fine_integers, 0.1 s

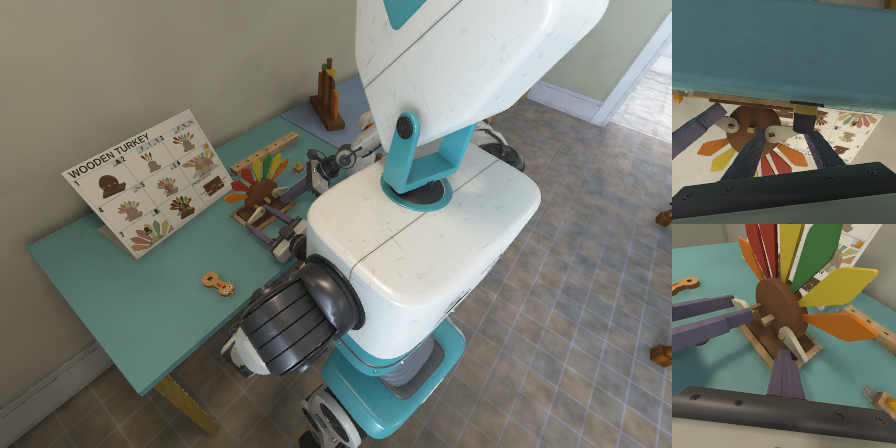R 560 -106 33, 44 58 -68, 80 -60 1, 0. L 522 19 57, 98 13 -12, -16 95 -26, 68. Base. Camera -101 334 820, 45 -48 -75, -66 -74 7
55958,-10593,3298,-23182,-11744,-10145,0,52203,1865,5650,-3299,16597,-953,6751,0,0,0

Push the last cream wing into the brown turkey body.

55376,-10861,1724,-23378,-11796,-9687,5,52783,1882,5549,-3241,16612,-1006,5764,2,2,2
